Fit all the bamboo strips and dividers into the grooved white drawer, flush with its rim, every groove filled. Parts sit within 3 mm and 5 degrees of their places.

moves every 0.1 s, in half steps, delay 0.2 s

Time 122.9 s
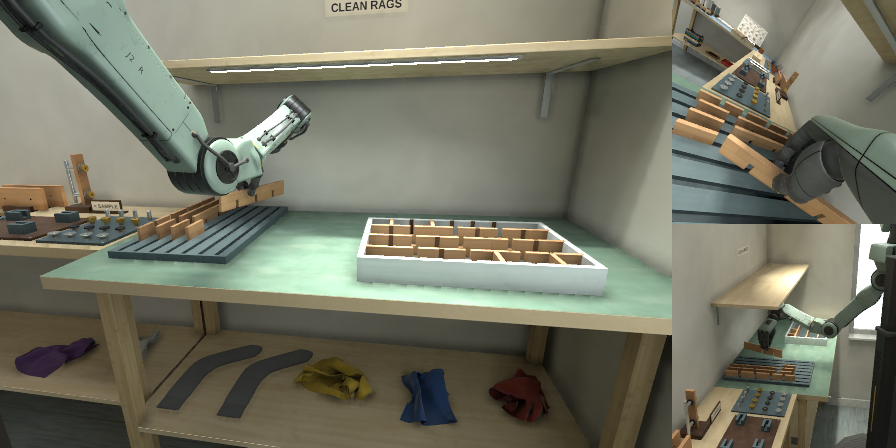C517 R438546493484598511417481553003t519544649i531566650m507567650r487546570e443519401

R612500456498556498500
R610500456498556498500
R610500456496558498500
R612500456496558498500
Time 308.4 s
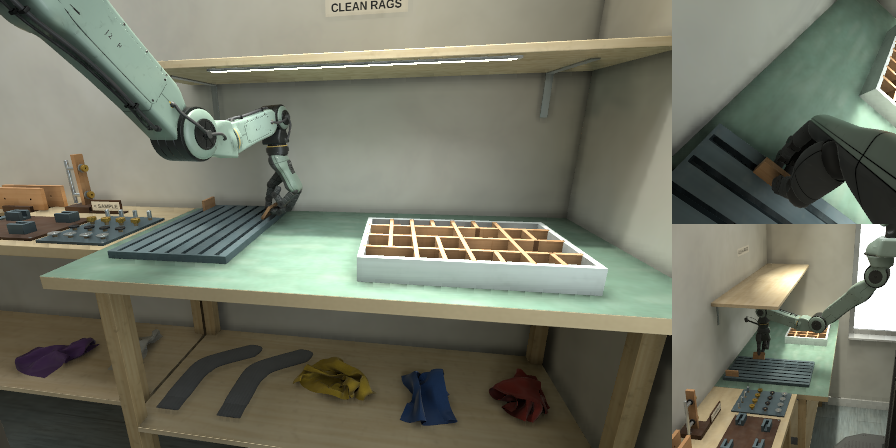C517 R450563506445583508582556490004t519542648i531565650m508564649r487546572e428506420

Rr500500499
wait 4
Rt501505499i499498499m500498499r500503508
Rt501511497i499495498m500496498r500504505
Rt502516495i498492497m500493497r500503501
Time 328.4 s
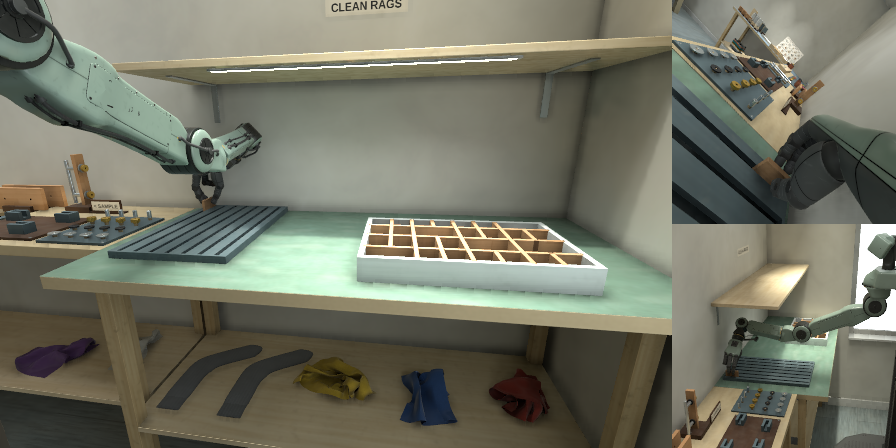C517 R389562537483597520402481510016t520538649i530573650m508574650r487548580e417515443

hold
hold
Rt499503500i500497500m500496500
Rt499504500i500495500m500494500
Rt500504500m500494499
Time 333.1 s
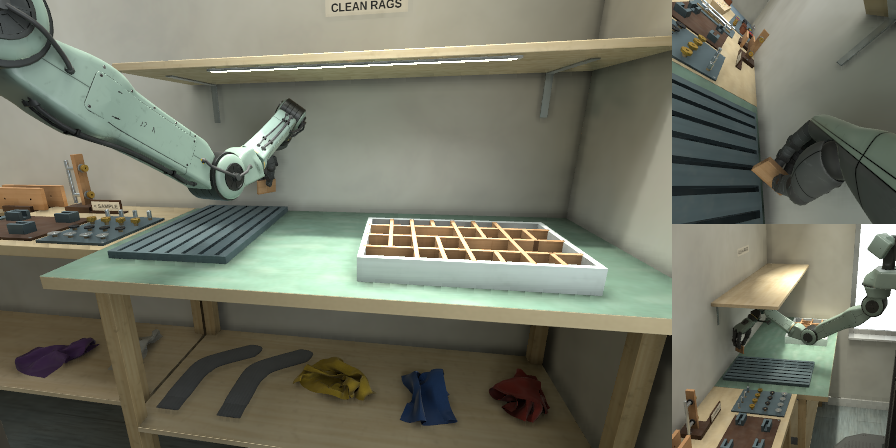C517 R444547533499597525427482566004t520543648i531567650m509567649r487545571e437527430

R615502472500544496500
R615500470500544498500
R615500466500544498500
R614500462500544496500
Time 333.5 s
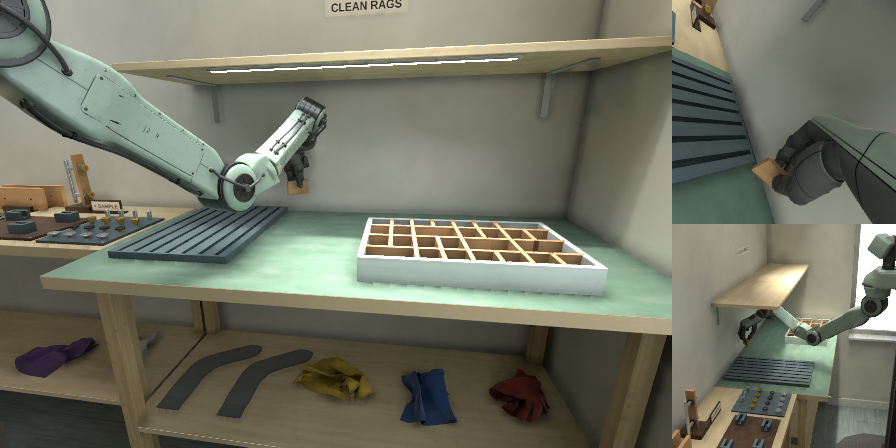C517 R470547528509597524452483586004t520543648i531567650m509567649r487545571e444532423

R612500458498544496500
R610498456498544498500
R608500450498544498500
R608500446498546496500
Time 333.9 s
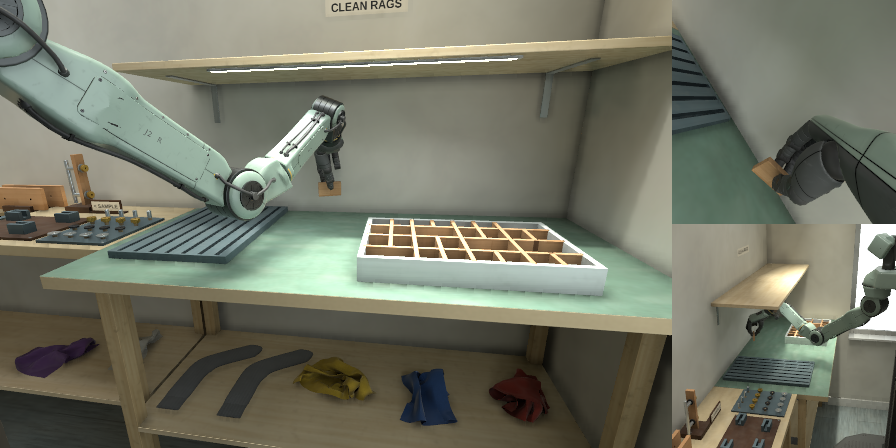C517 R496547518517597519484484597004t520543648i531567650m509567649r487545571e451534417

R604500444498546496500
R602500442498546498500
R603500436498546498500
R599498434498544498500
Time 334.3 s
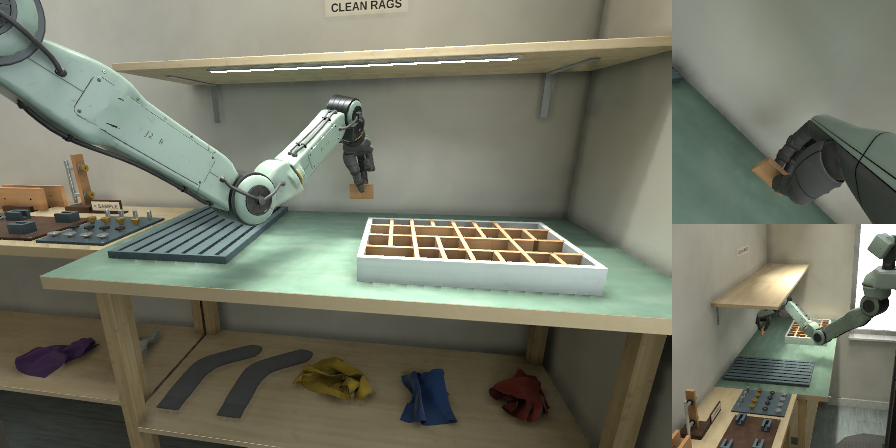C517 R520547506523597511518485597004t520543648i531567650m509567649r487545571e456535412

R597498430498544498500
R595500426498544498500
R591500423496544498500
R589500421496544498500
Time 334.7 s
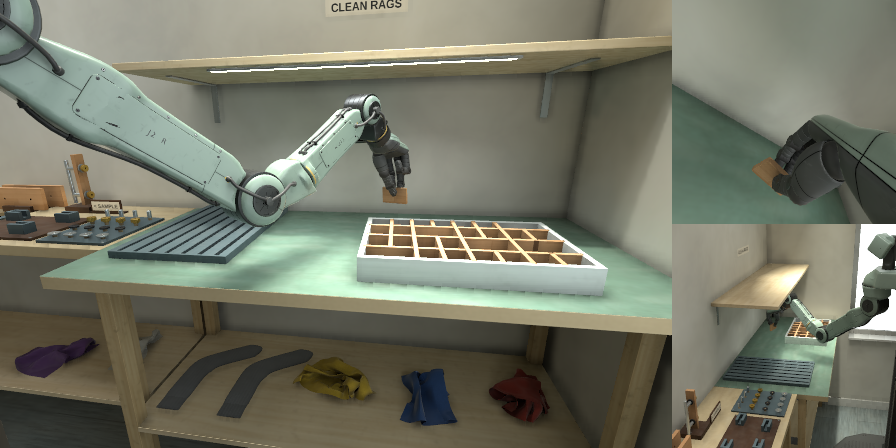C517 R543547490526597502550485585004t520543648i531567650m509567649r487545571e461534408

R585500417498544498500
R583500415498544498500
R581500413496544498500
R580500409496542500500
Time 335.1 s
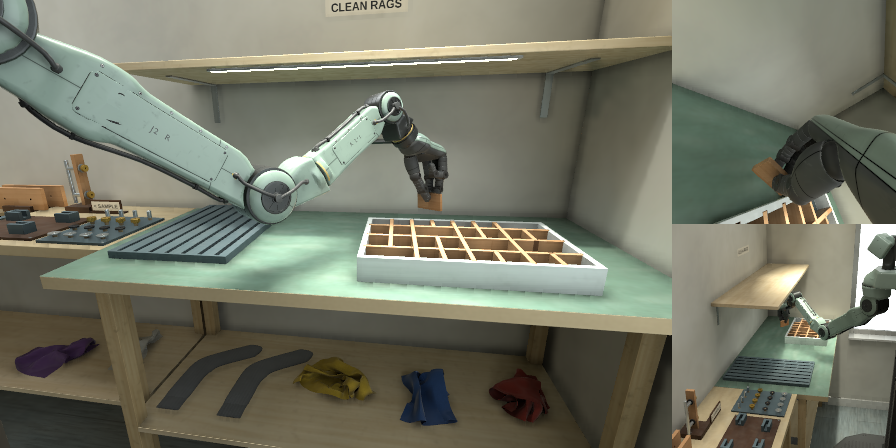C517 R563547471525597492576486563004t520543648i531567650m509567649r487545571e467532404

R578498407498542500500
R574498405498542500500
R570498403496540500500
R568500401496540500500
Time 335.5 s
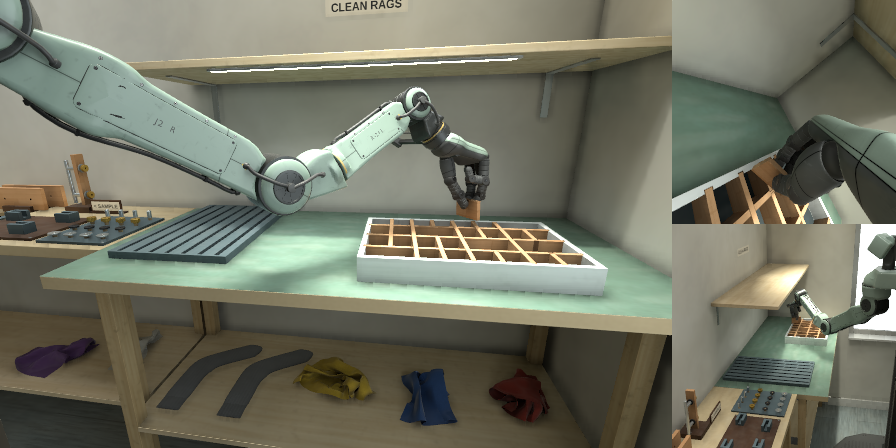C517 R580547449520597483593487535004t520543648i531567650m509567649r487545571e475527400

R564500404498538500500
R557500410498534500500
R549502424498530500500
R540504439498524498500
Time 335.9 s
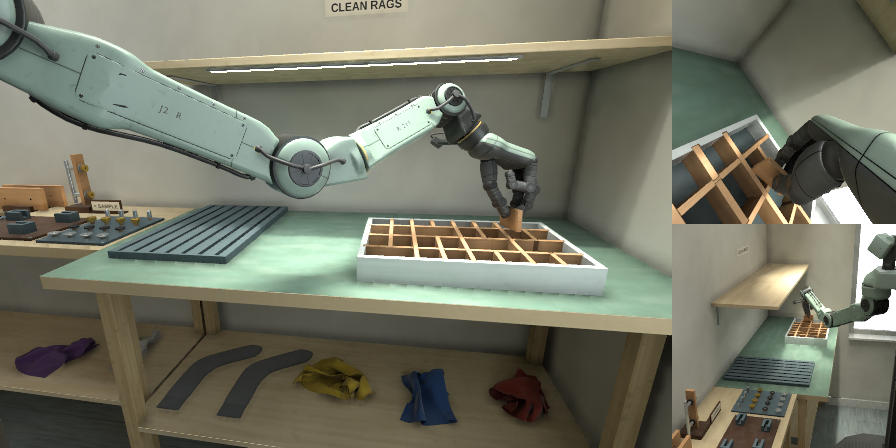C517 R595547427513596477599488507004t520543648i531567650m509567649r487545571e483519395

R528508459498516498500
R517512475498510500500
R506508488498506500500
hold
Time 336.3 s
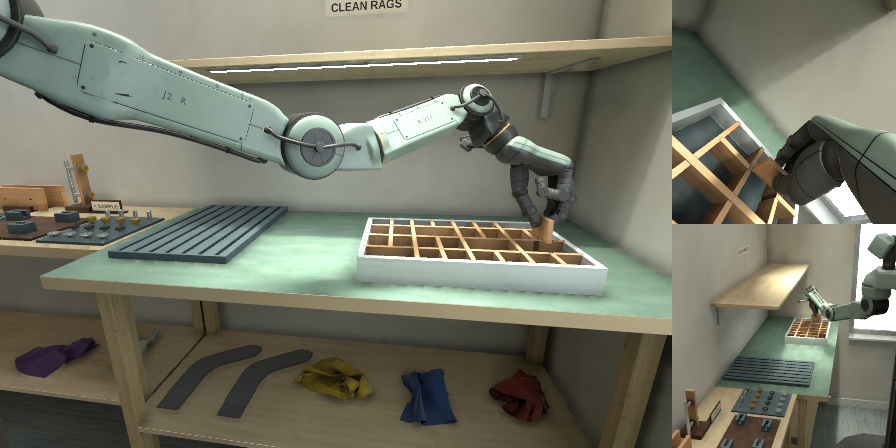C517 R602548415509596474599488490004t520543648i531567650m509567649r487545571e489510392

hold
hold
R502502500500500504500
R504506500500500508500
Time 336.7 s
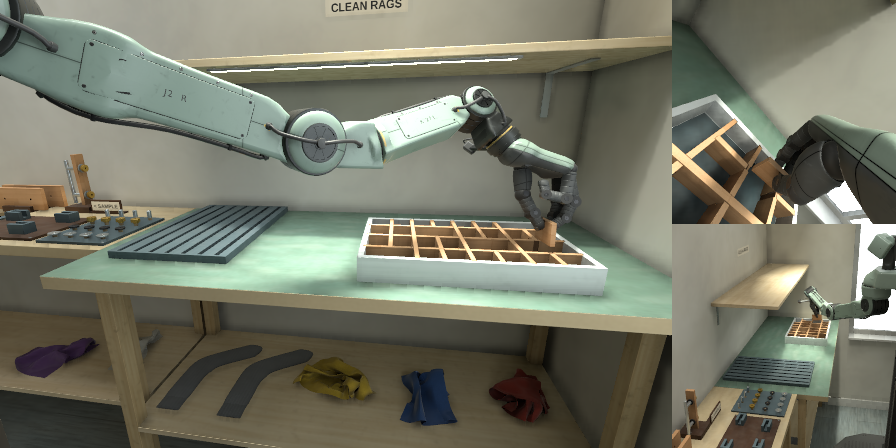C517 R603549414509596473599488489004t520543648i531567650m509567649r487545571e490509392

R504506500
R500506500
R500506500
R500506502
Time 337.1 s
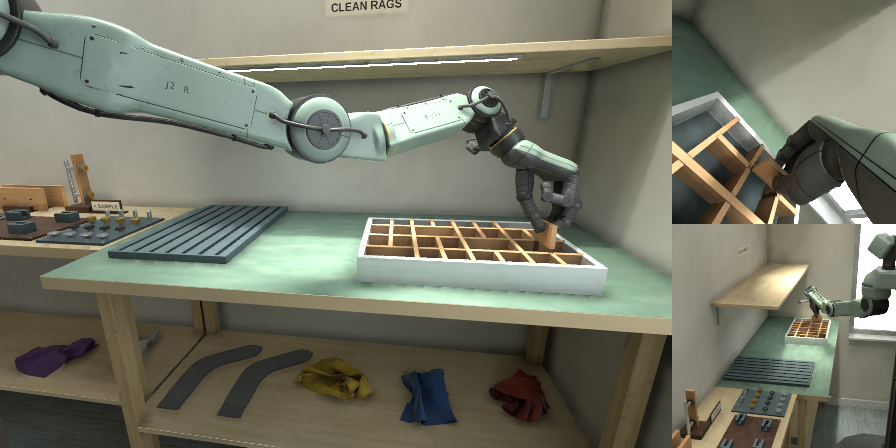C517 R603550414505596473599491488004t520543648i531567650m509567649r487545571e492504392

R500504502
R500502504502500500500
R498502500506502500500
R498504496510502498500
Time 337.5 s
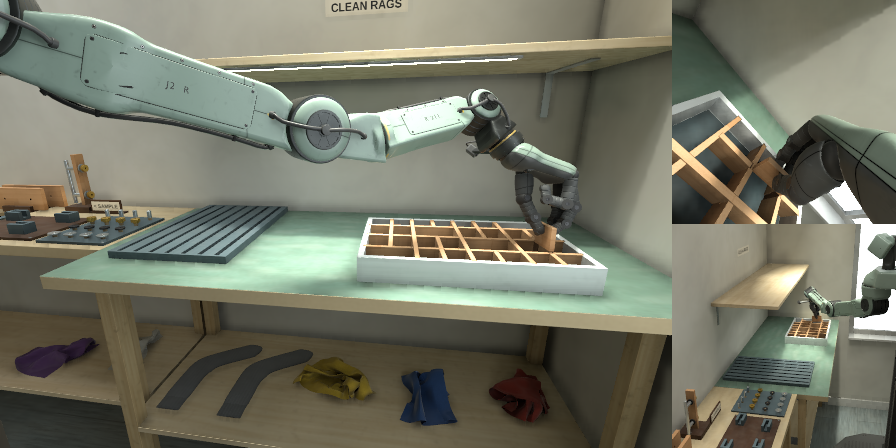C517 R603552414505596473599491489004t520543648i531567650m509567649r487545571e492504392

R498506494510500498500
R498506494508498498500
hold
R500502500502500500500
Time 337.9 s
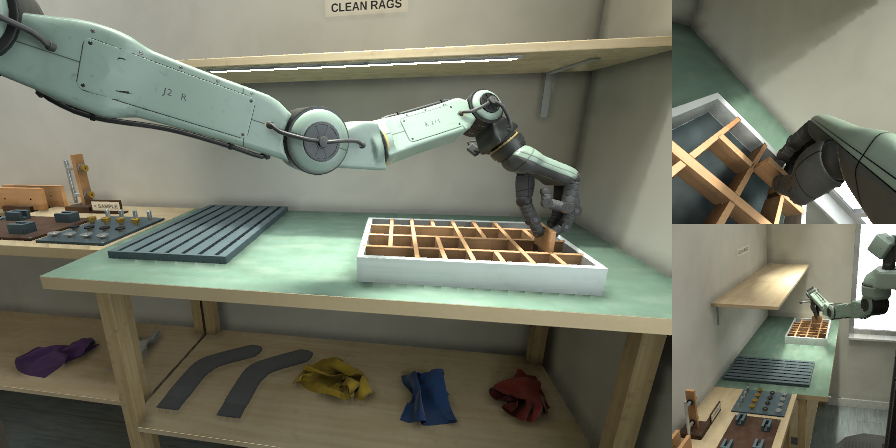C517 R603553413506598480599491487004t519543648i531567650m509567649r487545571e491508390

hold
hold
R498510500
R500520498502502500500
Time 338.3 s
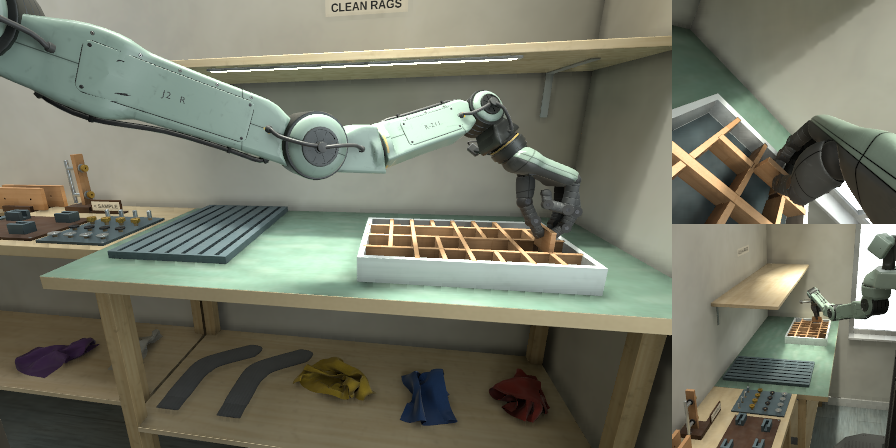C517 R603553413507598481599491488004t519543648i531567650m509567649r487545571e491510389

R500526498
R500526500
R500526500
R500522500
